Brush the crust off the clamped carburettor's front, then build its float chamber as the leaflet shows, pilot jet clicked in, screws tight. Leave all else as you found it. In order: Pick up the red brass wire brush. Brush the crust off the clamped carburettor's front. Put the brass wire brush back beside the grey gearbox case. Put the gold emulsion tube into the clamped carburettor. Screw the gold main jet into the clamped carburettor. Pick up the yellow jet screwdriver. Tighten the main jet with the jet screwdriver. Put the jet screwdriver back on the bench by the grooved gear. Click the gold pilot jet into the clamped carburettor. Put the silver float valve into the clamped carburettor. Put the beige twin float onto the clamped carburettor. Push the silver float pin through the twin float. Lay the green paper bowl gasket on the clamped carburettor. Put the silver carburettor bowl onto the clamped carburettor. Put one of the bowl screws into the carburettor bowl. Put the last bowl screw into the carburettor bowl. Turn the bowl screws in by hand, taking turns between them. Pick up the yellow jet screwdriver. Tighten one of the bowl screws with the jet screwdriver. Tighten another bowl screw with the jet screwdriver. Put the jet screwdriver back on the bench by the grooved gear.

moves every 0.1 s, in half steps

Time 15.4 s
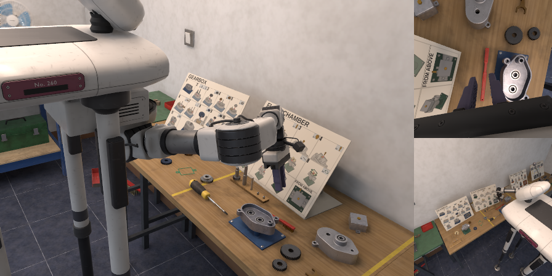C525 R569661493521595476444492418024e522588425

R530564438508552483500
R518558459504532490500
R509552481
R504534493
hold
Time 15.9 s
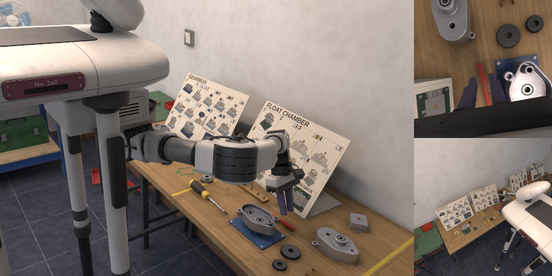C525 R573675484522594474425500434024e521596421

hold
hold
hold
R507516498500500500497
R511532497
R511542497
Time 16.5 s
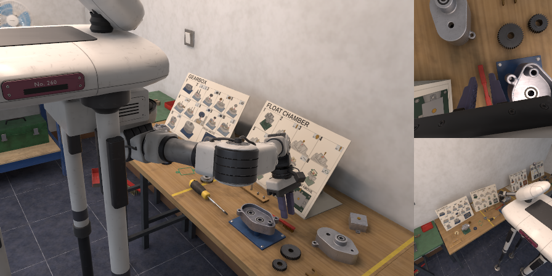C525 R574678484522594474425500434024e522598421

R508538500
R506536500
R501532499
R499520499
R500506500
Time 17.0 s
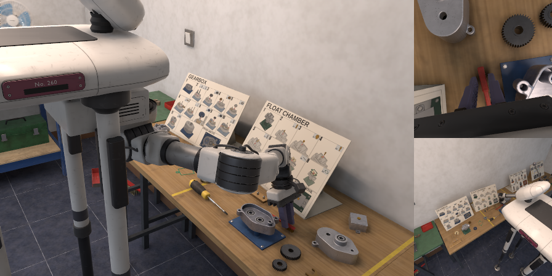C525 R576686483522594474425500434021e524602422

hold
hold
R500500500500500500479
hold
hold
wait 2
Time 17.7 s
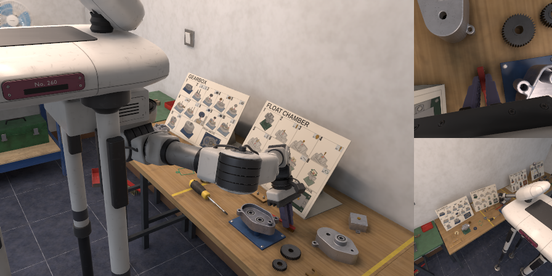C525 R576686483522594474425500434010e524602422

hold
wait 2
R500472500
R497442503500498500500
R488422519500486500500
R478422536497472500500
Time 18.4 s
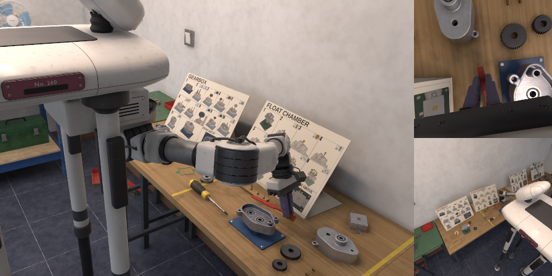C525 R574675486524594476429500430010e522597421

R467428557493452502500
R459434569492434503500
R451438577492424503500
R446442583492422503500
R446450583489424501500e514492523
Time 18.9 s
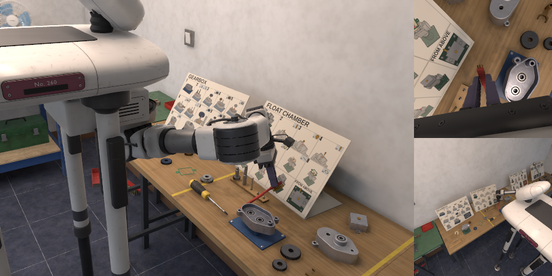C525 R564660502534593485474494404010e522586425

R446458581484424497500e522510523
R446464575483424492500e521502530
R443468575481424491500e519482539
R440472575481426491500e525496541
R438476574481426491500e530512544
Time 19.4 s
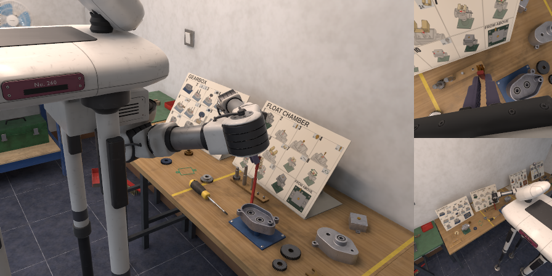C525 R548650523546589498543476413010e527585434

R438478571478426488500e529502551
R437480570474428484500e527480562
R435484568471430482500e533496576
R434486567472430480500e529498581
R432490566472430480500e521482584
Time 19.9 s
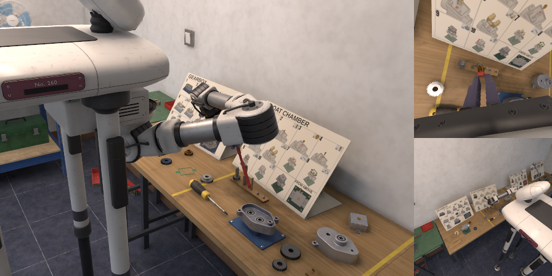C525 R532646540556582511578451462010e535585450

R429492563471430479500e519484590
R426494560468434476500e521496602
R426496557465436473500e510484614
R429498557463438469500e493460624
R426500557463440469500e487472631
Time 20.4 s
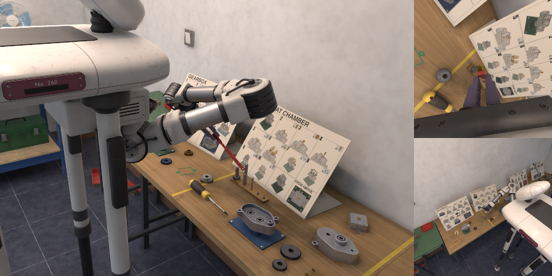C525 R514644555565573522568431524010e537579477

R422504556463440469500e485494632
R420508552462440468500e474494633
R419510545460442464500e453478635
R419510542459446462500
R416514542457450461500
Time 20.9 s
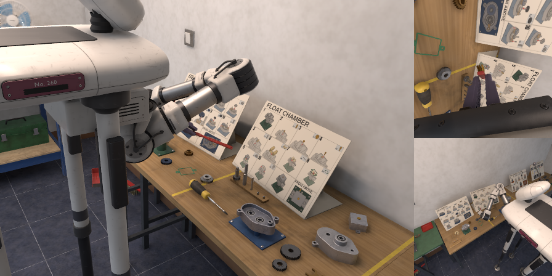C525 R495646566571562532527433569010e528574511

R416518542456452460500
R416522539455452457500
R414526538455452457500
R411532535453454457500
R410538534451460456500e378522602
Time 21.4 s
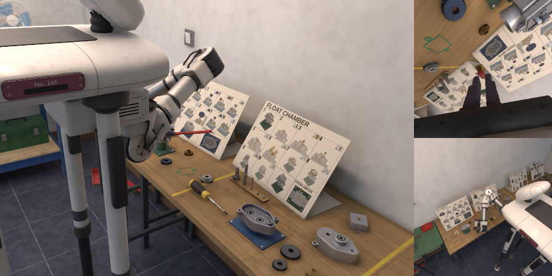C525 R474652576577549541473466590010e504574543

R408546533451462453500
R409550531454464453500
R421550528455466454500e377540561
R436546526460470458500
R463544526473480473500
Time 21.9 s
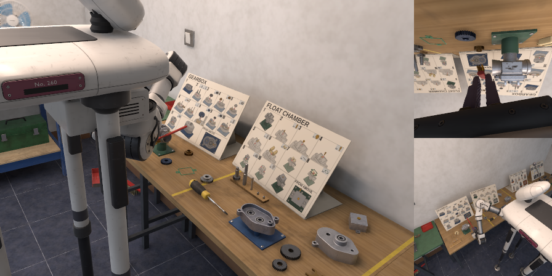C525 R453664584581534549444519580010e473583561

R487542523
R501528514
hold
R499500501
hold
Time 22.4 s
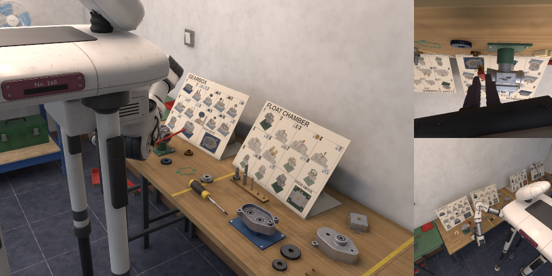C525 R452670587581533549442525577010e469588564

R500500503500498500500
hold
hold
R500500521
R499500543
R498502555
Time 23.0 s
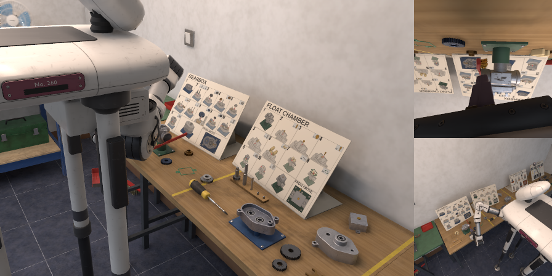C525 R452670593580533550442526577000e469587564

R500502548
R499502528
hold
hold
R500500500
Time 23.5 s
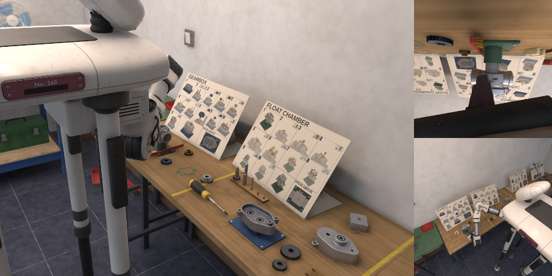C525 R452670597580533550441525577000e469587564

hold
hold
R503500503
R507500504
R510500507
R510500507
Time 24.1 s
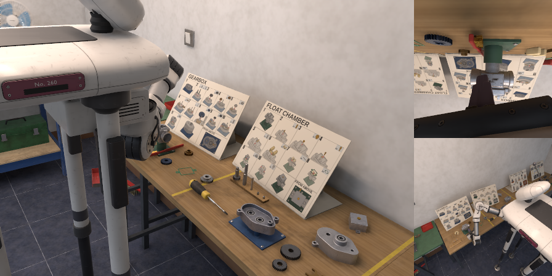C525 R453670598580533550441525577000e470587563

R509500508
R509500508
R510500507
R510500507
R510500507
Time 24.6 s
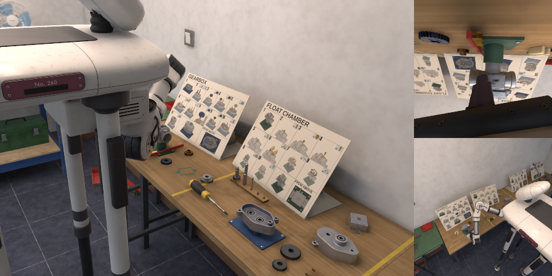C525 R455670600580533550441525577000e471586563

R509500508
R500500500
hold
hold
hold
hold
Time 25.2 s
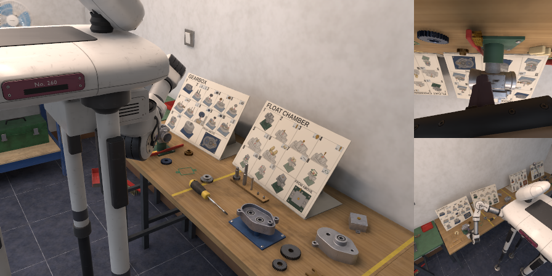C525 R456670600580533550441525577000e471586563

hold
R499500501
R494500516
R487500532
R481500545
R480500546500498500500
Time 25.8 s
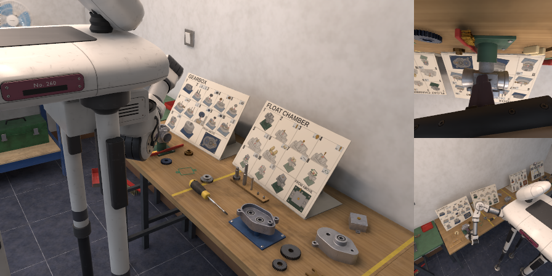C525 R453670604580533550442526577000e469587563

R493500529
R513502504
R530502482
R537502471
R525502488
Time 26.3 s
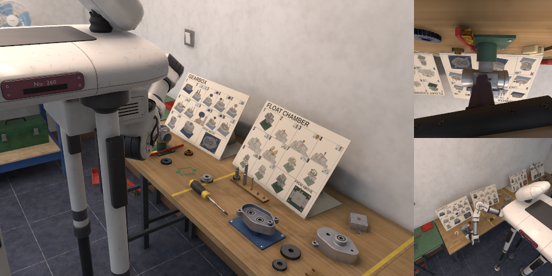C525 R454670603579533551440525576000e470586563

R506504514
R493504534
R487504545
R496504529
R513504504
